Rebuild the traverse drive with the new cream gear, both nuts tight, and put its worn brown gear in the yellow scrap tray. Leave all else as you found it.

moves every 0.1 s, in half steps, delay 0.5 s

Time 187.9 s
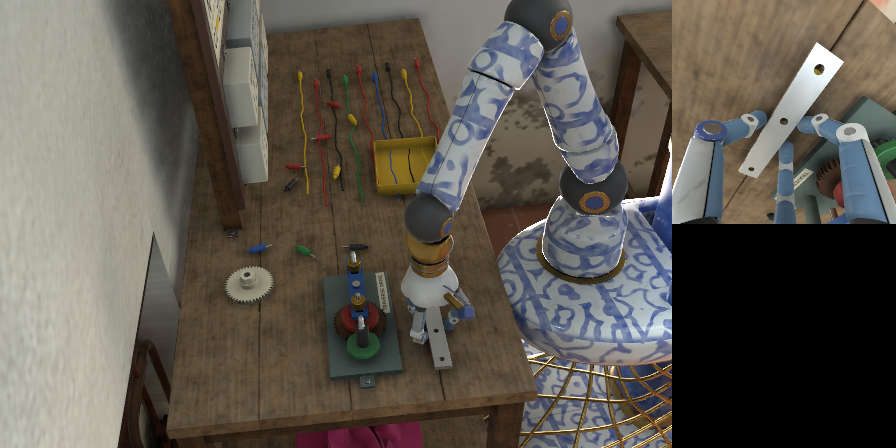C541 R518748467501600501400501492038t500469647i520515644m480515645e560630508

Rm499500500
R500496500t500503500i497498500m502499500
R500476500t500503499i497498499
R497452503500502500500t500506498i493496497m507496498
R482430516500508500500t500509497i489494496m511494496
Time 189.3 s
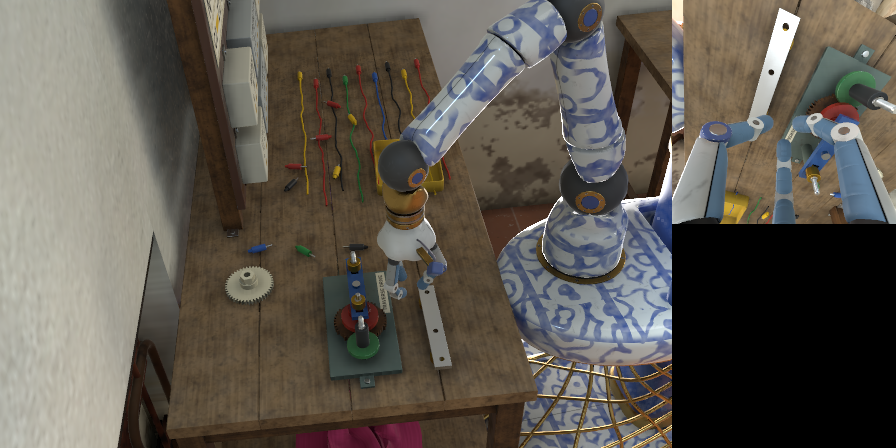C541 R507727475501600501400501509030t500476645i519511645m480511645e570627509

R484550512501508501500
R496562504
R501552501
R501536499
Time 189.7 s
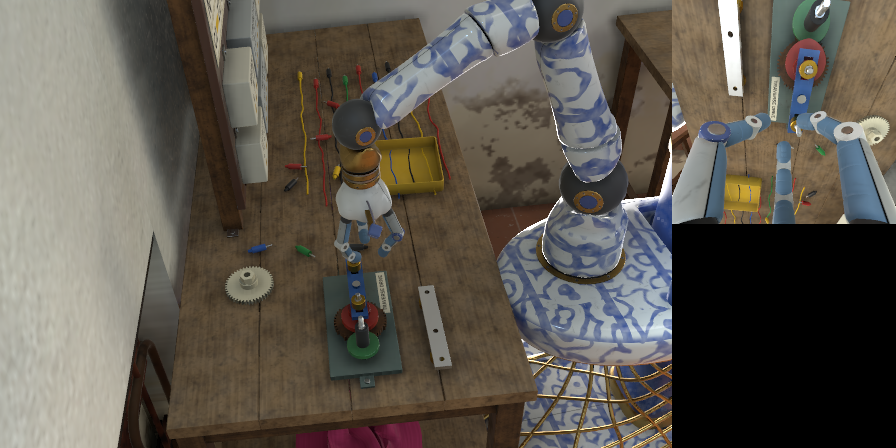C541 R491719488501600500406501535035t500474646i522513646m478513647e563629514

R500518500
hold
hold
Rt500502500i498499500m502499500
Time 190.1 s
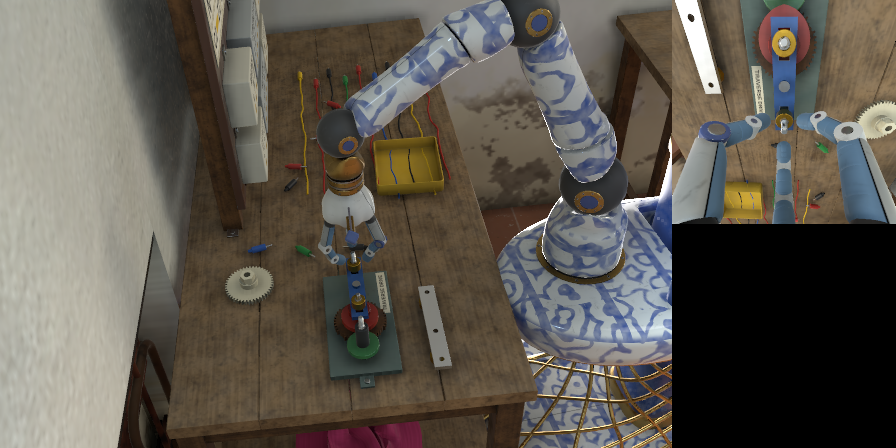C541 R486728492500600500410501543035t500474646i522513646m478513647e556632516

Rt500508500i493496500m504498500
Rt500510500i496498500m504498500
Rt500504500i496498500m504498500
Rt500503500i496498500m504498500
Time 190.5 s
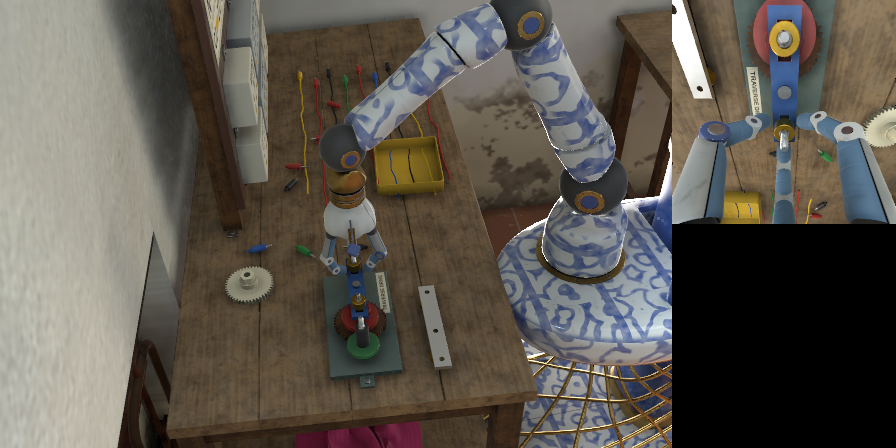C541 R486733492500600500409500542035t500474646i522513646m478513647e554633516

Rt500499500m504498500
Rt500503499i498498499m503499499
Rt500506497i494496496m506497496
Rt500507497m506496496
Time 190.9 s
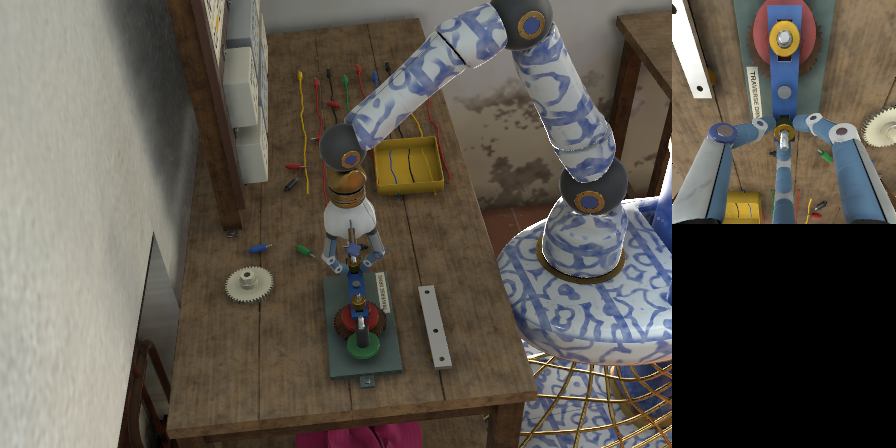C541 R486733492500600500409500542024t500482647i518510646m481511647e555633516

Rt500507498i492496497m507496497
Ri493496497
hold
hold
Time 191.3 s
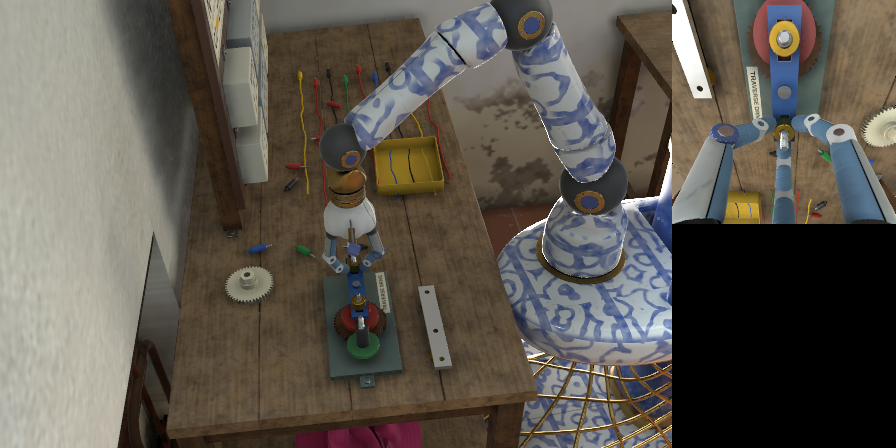C541 R486733492500600500409500542021t500482647i516509647m484509647e555633516

hold
hold
R500476500
R500450500e521492502
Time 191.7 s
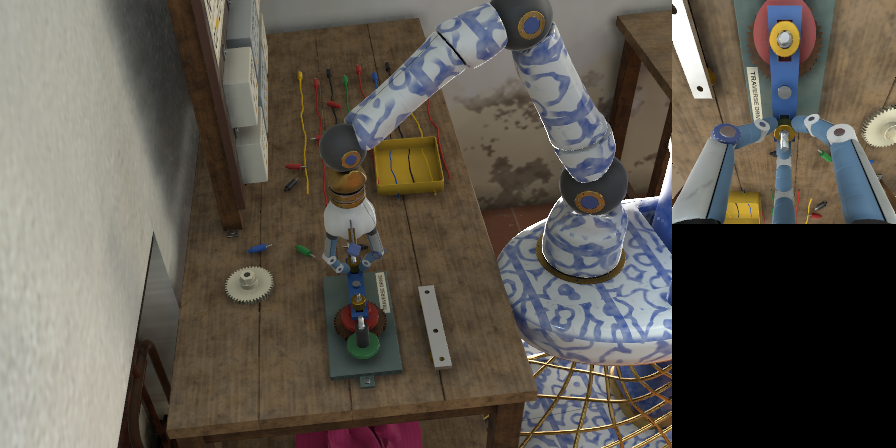C541 R486733492500600500409500542020t500483647i516509646m484509646e555633516

R503436503
R507440510t500507497i491495496m508495496
R524466535t500508496i490494495m509494495
R540496564t500509496i489494495m510494495
R553522582
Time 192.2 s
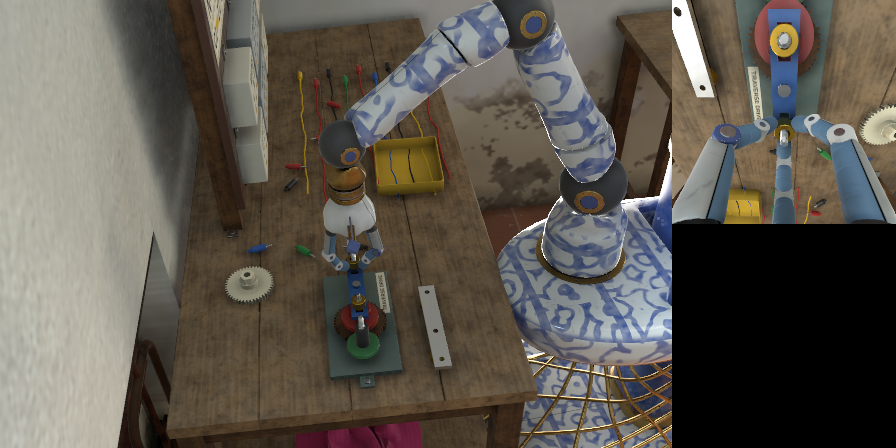C541 R486730492500600500409500542020t500483647i516509646m484509646e555633516

R557538586t500508496
R556550587m510495495
R553556584
R552564580
